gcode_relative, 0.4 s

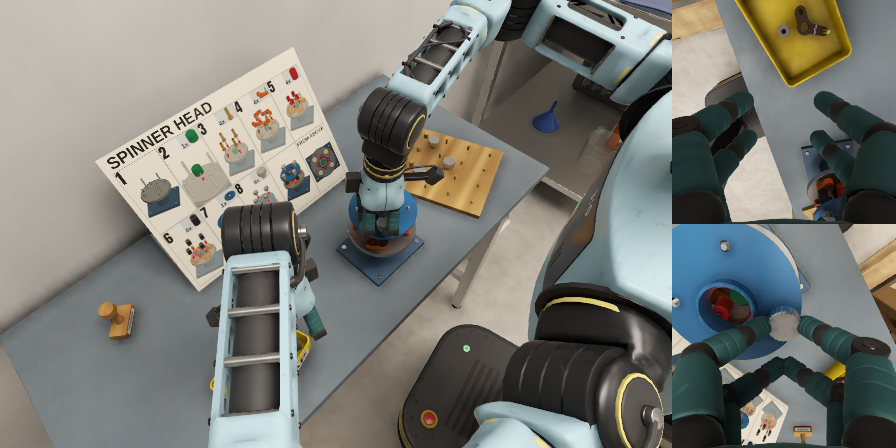R 382 61 160, 6 5 -100, -66 75 0, 17, tips 19 -16 130, 19 17 130, -19 4 126, -19 -5 126. L 386 275 175, 0 0 -100, 91 -42 0, 46, tips 19 31 131, 19 -31 131, -19 -32 131, -19 31 131. Base. Camera 184 406 739, 36 -44 -82, -82 -57 -5

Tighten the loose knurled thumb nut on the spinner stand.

T1 G91 G1 X0.0 Y-15.3 Z-0.1 A-0.2 B-0.3 C-49.1 S2.3
T2 G91 G1 X0.0 Y0.0 Z0.0 A0.0 B0.0 C0.0 S45.7
